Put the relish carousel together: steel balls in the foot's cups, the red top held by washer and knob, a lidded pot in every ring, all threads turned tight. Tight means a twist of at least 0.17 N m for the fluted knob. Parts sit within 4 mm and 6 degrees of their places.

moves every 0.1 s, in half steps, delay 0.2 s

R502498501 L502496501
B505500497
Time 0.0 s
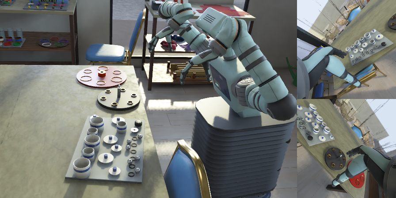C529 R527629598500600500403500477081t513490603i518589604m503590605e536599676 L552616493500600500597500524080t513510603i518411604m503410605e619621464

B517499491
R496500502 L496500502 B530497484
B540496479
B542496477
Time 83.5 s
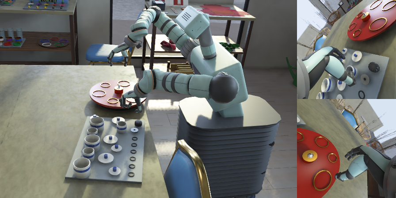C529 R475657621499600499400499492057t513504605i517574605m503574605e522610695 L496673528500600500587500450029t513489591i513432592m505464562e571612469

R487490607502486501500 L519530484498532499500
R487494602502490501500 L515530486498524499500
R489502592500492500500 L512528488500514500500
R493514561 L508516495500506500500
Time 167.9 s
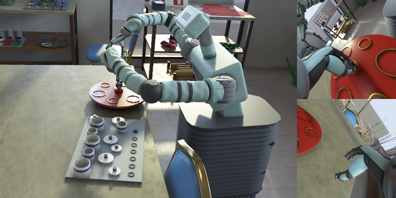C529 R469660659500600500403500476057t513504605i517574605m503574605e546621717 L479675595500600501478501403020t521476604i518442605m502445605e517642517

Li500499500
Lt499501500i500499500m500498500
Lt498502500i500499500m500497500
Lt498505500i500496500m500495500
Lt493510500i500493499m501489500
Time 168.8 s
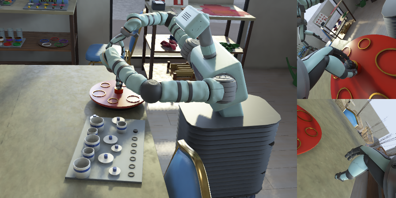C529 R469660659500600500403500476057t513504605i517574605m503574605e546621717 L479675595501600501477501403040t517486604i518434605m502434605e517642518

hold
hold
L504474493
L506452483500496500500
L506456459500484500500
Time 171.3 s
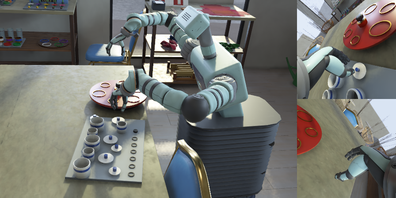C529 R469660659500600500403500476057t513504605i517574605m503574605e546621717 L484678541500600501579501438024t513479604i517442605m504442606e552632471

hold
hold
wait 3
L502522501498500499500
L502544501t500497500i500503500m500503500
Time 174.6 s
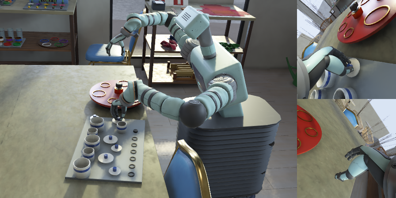C529 R469660659500600500403500476057t513504605i517574605m503574605e546621717 L483689541500600500579500438007t513472604i518451605m503454605e550637471

L483436485500476500500
L471444475500472500500
L459458468500470500500t499492498i500504499
L453472465500468500500t499491498e483484516
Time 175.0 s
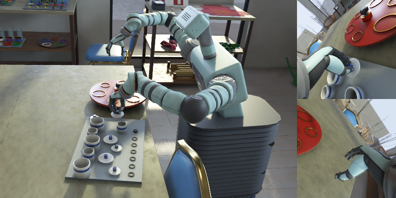C529 R469660659500600500403500476057t513504605i517574605m503574605e546621717 L481678539500600500585500447007t513472604i518451605m504454606e551632472

L451482461499468502500t499490497i499505498
L449486460499472502500m500505497
L451494461499476502500t500490497
L464504471499484502500
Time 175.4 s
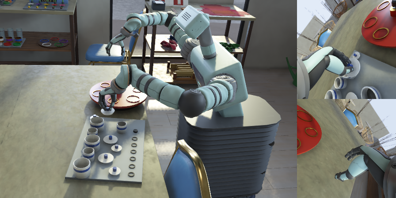C529 R469660659500600500403500476057t513504605i517574605m503574605e546621717 L471671531501600500595500469006t513472604i518451605m504454606e549628474

L480512483499492502500
L492508493t500492497i500504499m500505498
L499502497t499494498i500502499m500504498
Li500503499
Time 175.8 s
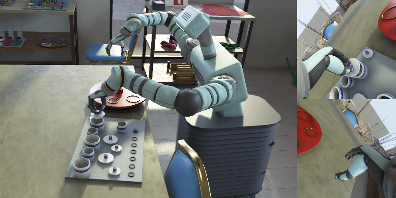C529 R469660659500600500403500476057t513504605i517574605m503574605e546621717 L462672525500600500598500481006t513472604i517451604m503454605e546629476

hold
L502498501
L502510501
L503522499
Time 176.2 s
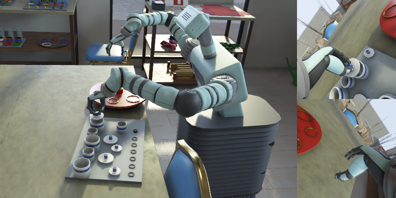C529 R469660659500600500403500476057t513504605i517574605m503574605e546621717 L462673525500600500598500481007t513472604i517451605m503454605e546630476

L503522499
L503518499t500495499i500502500m500503499
L503510499t500498500i500501500m500501500
Lt500501500i500499500m500499500
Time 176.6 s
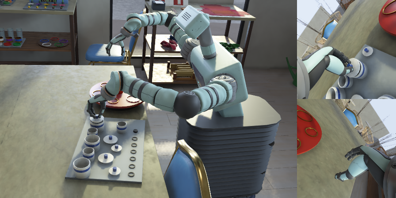C529 R469660659500600500403500476057t513504605i517574605m503574605e546621717 L462677525500600500598500481007t513472604i517451605m503454605e545632476

L502498501t500501500m500499500
Lt500502500i500498500m500498500
Lt500502500i500497500m500497500
Lt500506500i500494500m500492500
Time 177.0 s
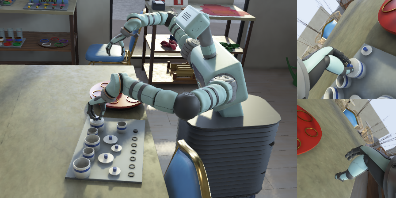C529 R469660659500600500403500476057t513504605i517574605m503574605e546621717 L462679525500600500598500481009t513474605i517450605m503453606e545632476

Lt500511500i500488501m500485500
Lt500515500i500484501m500482500
Lt500517500i500482500m501482500
Lt500518500i500482500m501482500
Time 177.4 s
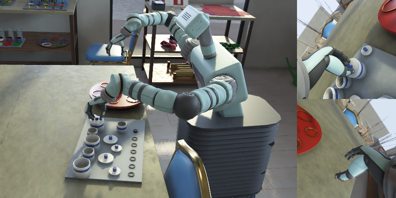C529 R469660659500600500403500476057t513504605i517574605m503574605e546621717 L462679525500600500598500481023t513480605i517443605m503445606e545632476

Lt500512500
hold
hold
hold
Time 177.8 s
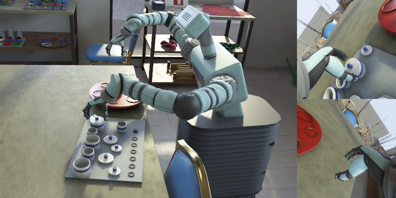C529 R469660659500600500403500476057t513504605i517574605m503574605e546621717 L462679525500600500598500481065t513500605i518421606m504423606e545632476

L503512499
L503526499t500499500i500501500m500502500
L503526499t500496500i500503500m500504500
L502518501
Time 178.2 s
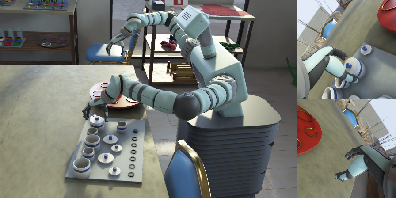C529 R469660659500600500403500476057t513504605i517574605m503574605e546621717 L462681525500600500598500481069t513502605i518420606m504421606e545633476

L502508501t500497500i500503500
L503500499t500499500i500499500
Lt500495500i500502500m500502499
Lt500497500m500503500
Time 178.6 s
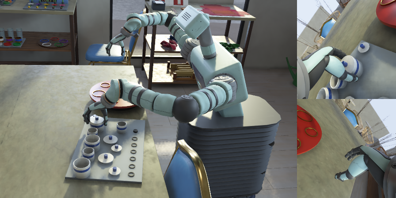C529 R469660659500600500403500476057t513504605i517574605m503574605e546621717 L462685525500600500598500481061t513498605i517423606m504424606e545635476

Lt500497500m500505500
Lt500497500i500502500m500505500
Li500502500m500505500
Lt500502500m500499500
Li500502500m500499500
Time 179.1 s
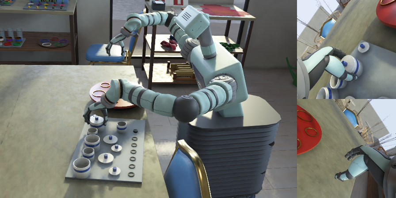C529 R469660659500600500403500476057t513504605i517574605m503574605e546621717 L462685525500600500598500481055t513494605i517425606m504429605e545635476

Li500502500
Lt500501500i500502500
Lt500501500i500503500
hold
Lt500501500
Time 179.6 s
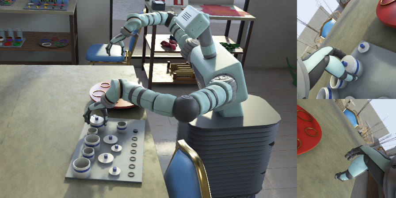C529 R469660659500600500403500476057t513504605i517574605m503574605e546621717 L462685525500600500598500481056t513496605i517428606m504428606e545635476

Lt500499500i500499500m500501500
Lt500493500i500503499m500503499
Lt501487500i500507499m500505499
Lt501485499i500509499
Lt501485499i500510499m500506499
Li500511499
Lt500486499m500507499
hold
L503494499
L502476501
L501454505
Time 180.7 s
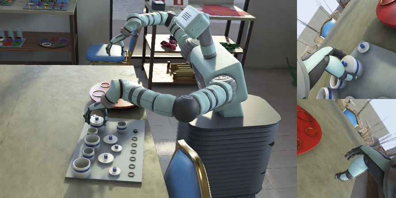C529 R469660659500600500403500476057t513504605i517574605m503574605e546621717 L462685525500600500598500481051t513494605i518431605m504431605e545635476

L501440526
L498434553500502500500
L496446577
L495462590500504500500e455478552
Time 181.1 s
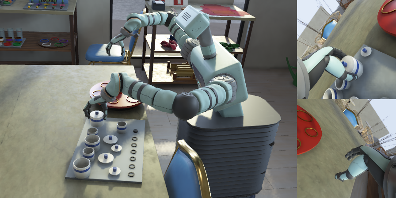C529 R469660659500600500403500476057t513504605i517574605m503574605e546621717 L461677527500600500598500481051t513494605i518431605m504431605e544632477

L495474597500504500500
L496482600500504500500
L495488602500506500500
L494488599
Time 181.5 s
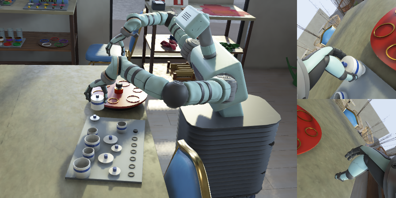C529 R469660659500600500403500476057t513504605i517574605m503574605e546621717 L460669546500600500598500479051t513494605i518431605m504431605e535627488

L494488599502504501500
L497490598502504501500
L496494591501504503500
L496500580
